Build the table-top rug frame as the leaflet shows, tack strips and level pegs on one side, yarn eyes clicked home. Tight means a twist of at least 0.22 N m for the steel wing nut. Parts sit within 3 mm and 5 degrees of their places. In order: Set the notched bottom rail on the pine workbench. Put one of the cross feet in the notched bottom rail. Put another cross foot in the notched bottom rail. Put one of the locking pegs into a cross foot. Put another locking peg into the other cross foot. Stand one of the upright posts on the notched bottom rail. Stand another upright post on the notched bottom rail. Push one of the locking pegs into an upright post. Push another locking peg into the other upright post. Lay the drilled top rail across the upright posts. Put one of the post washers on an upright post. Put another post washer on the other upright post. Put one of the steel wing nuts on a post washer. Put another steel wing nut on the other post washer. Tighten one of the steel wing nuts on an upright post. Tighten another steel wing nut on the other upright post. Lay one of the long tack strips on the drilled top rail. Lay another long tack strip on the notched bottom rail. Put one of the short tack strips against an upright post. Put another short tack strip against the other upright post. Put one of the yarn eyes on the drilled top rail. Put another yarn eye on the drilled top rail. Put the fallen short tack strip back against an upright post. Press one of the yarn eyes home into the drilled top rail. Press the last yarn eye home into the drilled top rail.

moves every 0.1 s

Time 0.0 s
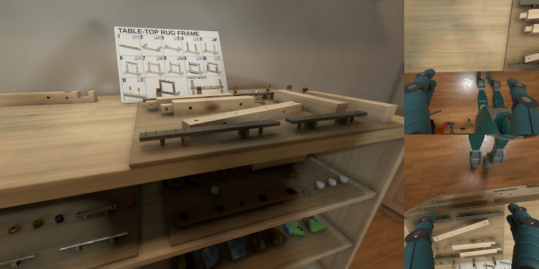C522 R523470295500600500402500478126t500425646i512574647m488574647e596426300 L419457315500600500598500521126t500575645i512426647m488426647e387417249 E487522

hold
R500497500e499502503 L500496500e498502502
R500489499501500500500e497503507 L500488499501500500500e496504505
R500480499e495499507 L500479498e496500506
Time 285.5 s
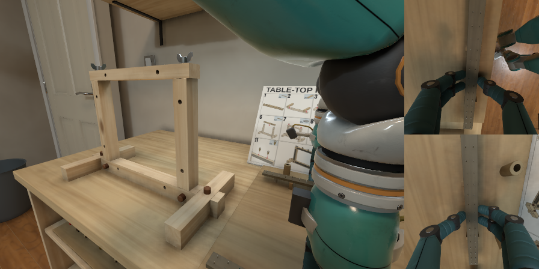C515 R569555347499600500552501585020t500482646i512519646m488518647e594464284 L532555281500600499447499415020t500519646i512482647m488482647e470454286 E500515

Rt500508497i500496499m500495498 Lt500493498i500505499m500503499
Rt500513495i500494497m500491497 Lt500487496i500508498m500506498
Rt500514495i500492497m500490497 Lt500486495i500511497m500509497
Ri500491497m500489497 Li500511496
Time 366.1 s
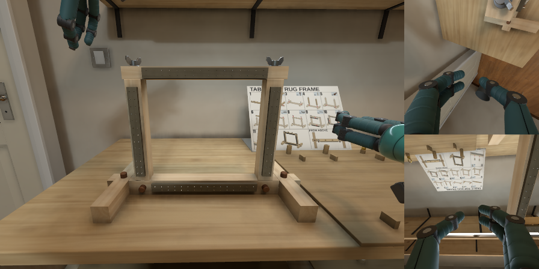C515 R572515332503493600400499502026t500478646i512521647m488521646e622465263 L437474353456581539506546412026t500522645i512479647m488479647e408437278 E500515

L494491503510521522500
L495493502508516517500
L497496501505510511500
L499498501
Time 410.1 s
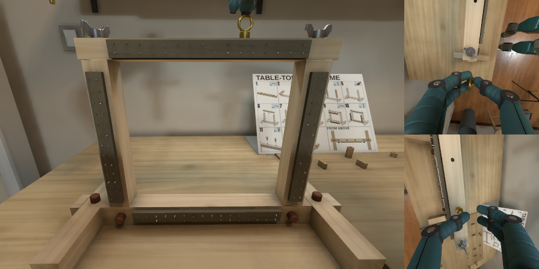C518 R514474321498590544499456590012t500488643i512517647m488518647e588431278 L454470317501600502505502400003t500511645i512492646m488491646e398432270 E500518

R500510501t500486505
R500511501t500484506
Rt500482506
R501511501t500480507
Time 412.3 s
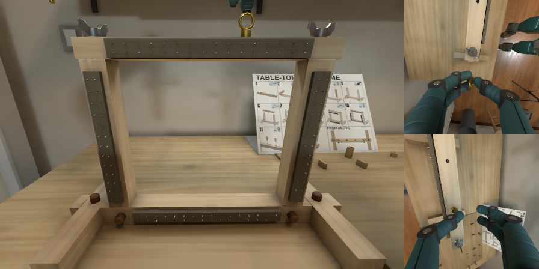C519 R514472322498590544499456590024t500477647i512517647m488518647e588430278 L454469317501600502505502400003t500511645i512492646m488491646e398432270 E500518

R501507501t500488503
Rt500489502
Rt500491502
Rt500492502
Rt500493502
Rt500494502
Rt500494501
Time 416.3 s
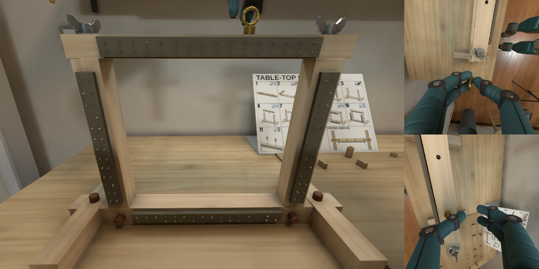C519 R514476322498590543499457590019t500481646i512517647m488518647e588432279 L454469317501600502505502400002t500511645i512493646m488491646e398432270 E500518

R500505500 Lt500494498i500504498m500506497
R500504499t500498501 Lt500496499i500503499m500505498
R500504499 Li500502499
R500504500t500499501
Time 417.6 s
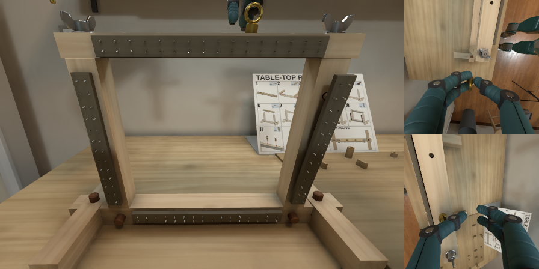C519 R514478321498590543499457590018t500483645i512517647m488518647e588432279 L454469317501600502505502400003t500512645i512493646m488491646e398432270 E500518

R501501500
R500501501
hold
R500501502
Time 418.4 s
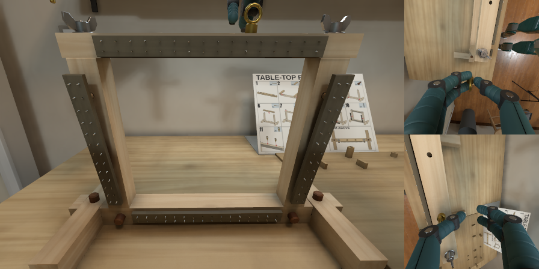C519 R514478323498590543499457590020t500481646i512517647m488518647e588432279 L454469317501600502505502400003t500512645i512493646m488491646e398432270 E500518

R500501503t500500501
R500500503
R500500503t500501500
R500500503
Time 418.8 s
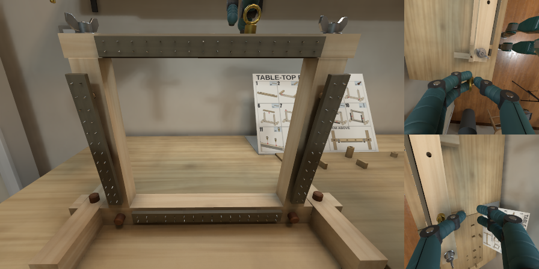C519 R514478324498590543499457590019t500481646i512517647m488518647e588432279 L454469317501600502505502400003t500512645i512493646m488491646e398432270 E500518

R500500503t500501499
R500500502
R500501502
R500501503
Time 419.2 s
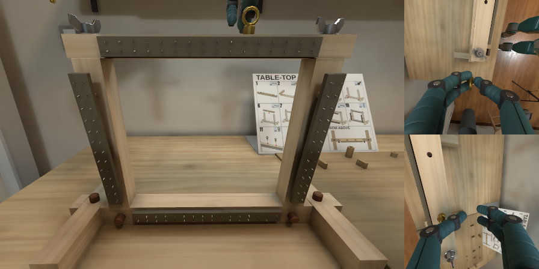C519 R514478325498590543499456590018t500482645i512517647m488518647e587432279 L454469317501600502505502400003t500512645i512493646m488491646e398432270 E500518

R500501503
R500501502
R500501502t500499500
R500501502
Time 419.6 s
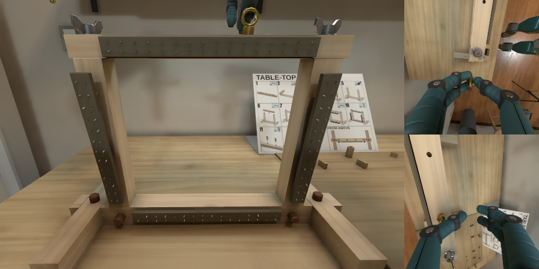C519 R514478326498590543499457590018t500483645i512517647m488518647e587433279 L454469317501600502505502400003t500512645i512493646m488491646e398432270 E500518

R500501502
hold
R500500501t500498500 Lt500494498i500502500
hold
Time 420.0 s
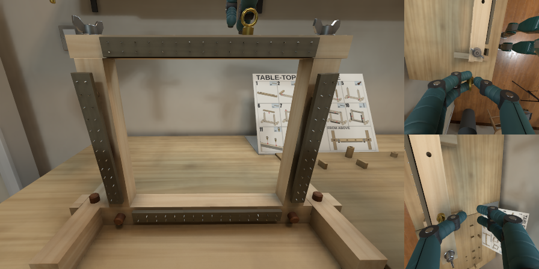C519 R514478327498590543499457590018t500482645i512517647m488518647e587433280 L454469317501600502505502400003t500511645i512492646m488491646e398432270 E500518

hold
hold
R500501500
hold
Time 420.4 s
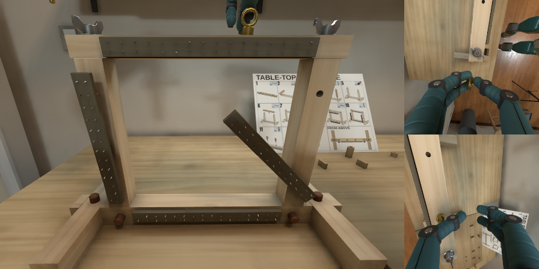C519 R514478327498590543499457590019t500481645i512517647m488518647e587433280 L454469317501600502505502400003t500511645i512492646m488491646e398432270 E500518

R500501501t500500501 Li500503499m500506498
hold
R500501501 Li500504498
R500501501 Lt500494497
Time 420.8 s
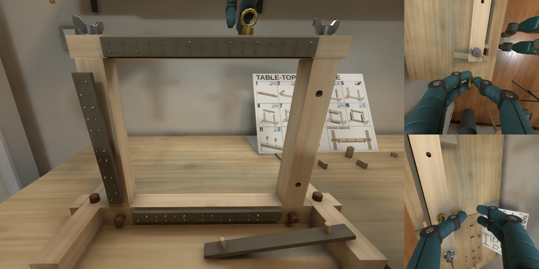C519 R514478327498590543499457590018t500482646i512517647m488518647e587433280 L454469317501600502505502400003t500511645i512492646m488491647e398432270 E500518

hold
R500501501
R500501502t500499500 Lt500495498i500502499
hold
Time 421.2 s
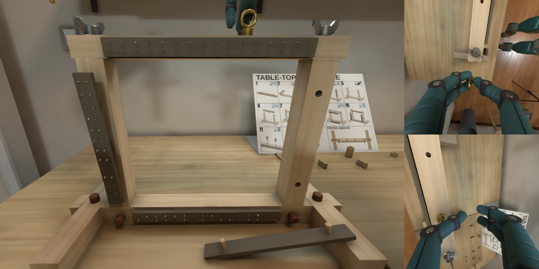C519 R514478328498590543499457590018t500482646i512517647m488518647e587433280 L454469317501600502505502400003t500511645i512492646m488491647e398432270 E500518

hold
R500500501
R501500502
Rt500499500
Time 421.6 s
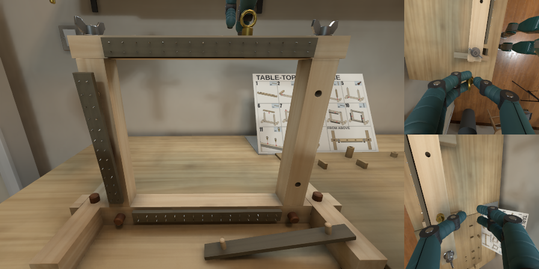C519 R514478328498590543499457590019t500482646i512517647m488518647e586433280 L454469317501600502505502400003t500511645i512492646m488491647e398432270 E500518

R500501502
hold
R500500501
hold
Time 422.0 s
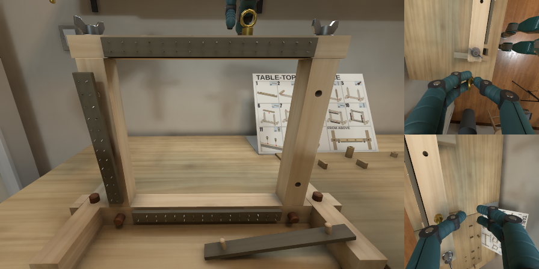C519 R514478328498590543499457590019t500481646i512517647m488518647e586433280 L454469317501600502505502400003t500511645i512492646m488491647e398432270 E500518

R500499501
R500500501
R500500501t500501500
hold
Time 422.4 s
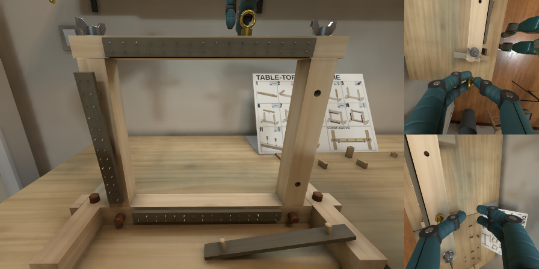C519 R514478329498590543499457590019t500481646i512517647m488518647e586433280 L454469317501600502505502400003t500511645i512492646m488491647e398432270 E500518

R500500501
hold
R500500501
hold
R500501501
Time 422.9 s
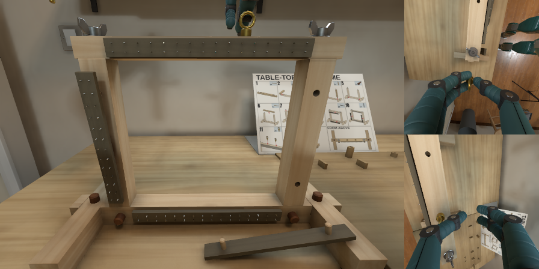C519 R514478329498590543499457590018t500482646i512517647m488518647e586433280 L454469317501600502505502400003t500511645i512492646m488491647e398432270 E500518

hold
R500500501t500499500
R500500501
R500500501
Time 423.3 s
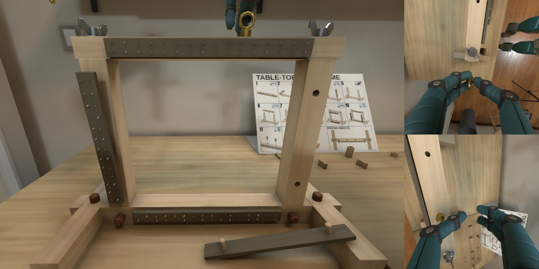C519 R514478330498590543499457590018t500482645i512517647m488518647e586433280 L454469317501600502505502400003t500511645i512492646m488491647e398432270 E500518

R500500501
hold
R500500501
hold
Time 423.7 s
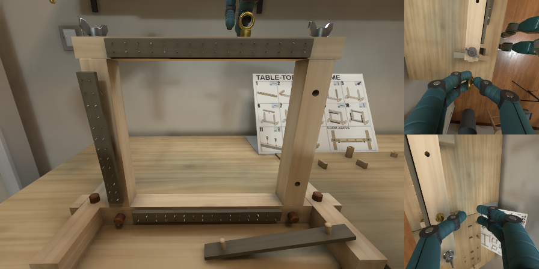C519 R514478330498590543499457590019t500482645i512517647m488518647e586434280 L454469317501600502505502400003t500511645i512492646m488491647e398432270 E500518

R500501501
hold
R500500501
R500500501
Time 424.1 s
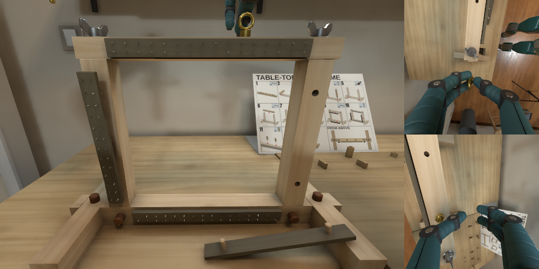C519 R514478331498590543499457590019t500482645i512517647m488518647e586434280 L454469317501600502505502400003t500511645i512492646m488491647e398432270 E500518

hold
hold
hold
R500498502t500505500i500495500m500494500
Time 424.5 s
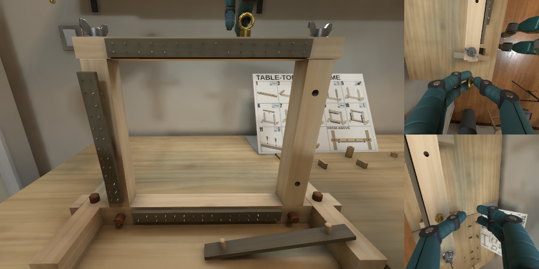C519 R514478331498590543499457590019t500482645i512517647m488518647e586434280 L454469317501600502505502400003t500511645i512492646m488491647e398432270 E500518

R500493504
R500483503t500505500i500495500m500494500
R502475502t500501500i500499500m500498500
R511474501t500504499i500496499m500496499
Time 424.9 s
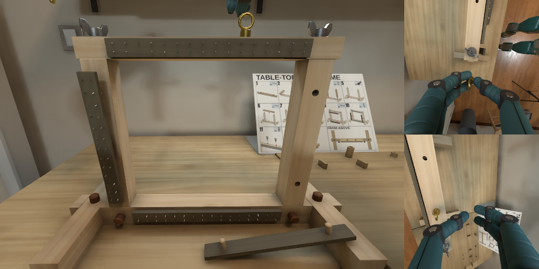C519 R515470332498590543499456590008t500487645i512512647m488511647e585431280 L454469317501600502505502400003t500511645i512492646m488491647e398432270 E500518

R522477501t500503500i500497500m500498500
R531487500t500503499i500498499m500497499e521495488
R532496500t500501500i500499500m500499500e523498488
R520500500
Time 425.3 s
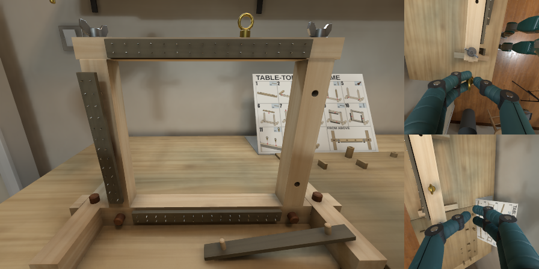C519 R527465332498590544499456590003t500490645i512510646m488509646e593429275 L454469317501600502505502400003t500511645i512492646m488491647e398432270 E500518

Rm500501500
hold
hold
hold
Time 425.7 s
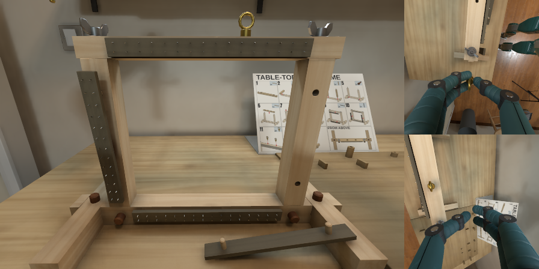C519 R528465332498590544499456590003t500490645i512510646m488510646e595430274 L454469317501600502505502400003t500511645i512492646m488491647e398432270 E500518

R501500500 B498503500
B494508500
B489514500
B485520500
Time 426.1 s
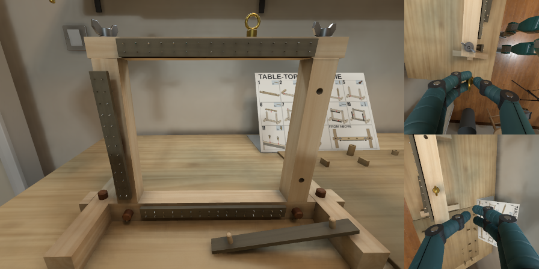C519 R528465332498590543499456590003t500490645i512510646m488510646e595430275 L454469317500600502505502400003t500511645i512492646m488491647e399432271 E500518

B482525500
B479529500
B476532500
B474534500
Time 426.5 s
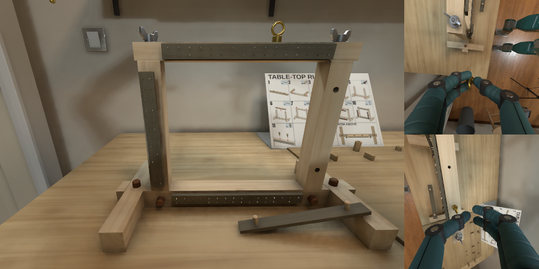C519 R528465332498590544499456590003t500490645i512510646m488510646e596430276 L454469317500600502505502400003t500511645i512492646m488491647e400432271 E500518

B473535500
B474535501
Lt500496499m500507497 B474535501
B476533500
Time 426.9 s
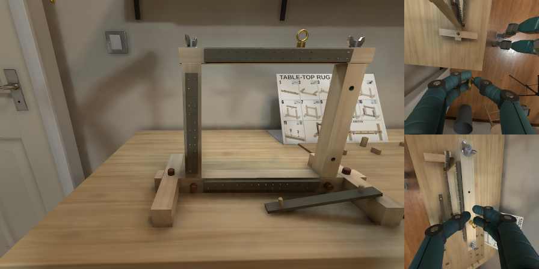C519 R528465332498590544499456590003t500490645i512510646m488510646e595430274 L454469317501600502505502400003t500511645i512492646m488491647e398432270 E500518

B478530500
B480526500
B483522500
Lt500494497 B487518500
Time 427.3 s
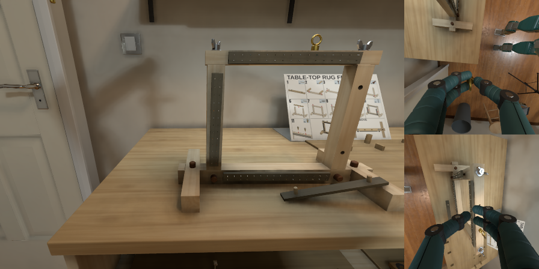C518 R528465332498590544499456590003t500490645i512510646m488510646e595430275 L454469317501600502505502400003t500512646i512492646m488491646e399432271 E500518

B491512500
B496506500
hold
hold
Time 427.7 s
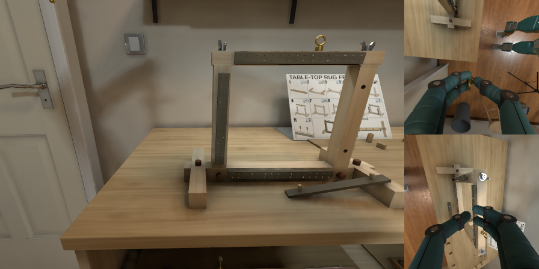C519 R528465332498590544499456590003t500490645i512510646m488510646e594430274 L454469317501600502505502400003t500511645i512492646m488491646e398432270 E500518

Lt500494498i500503499m500507497
hold
Lm500508497
hold
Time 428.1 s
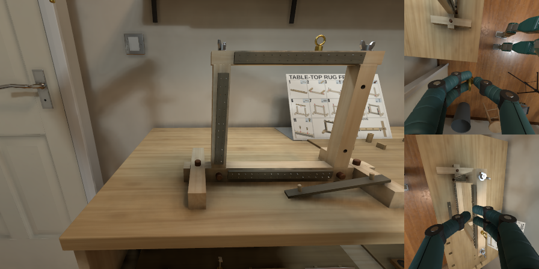C519 R528465332498590544499456590003t500490645i512510646m488510646e595430274 L454469317501600502505502400003t500511645i512492646m488491646e398432270 E500518

Lt500493497
hold
Lt500492497i500505498m500506498
hold
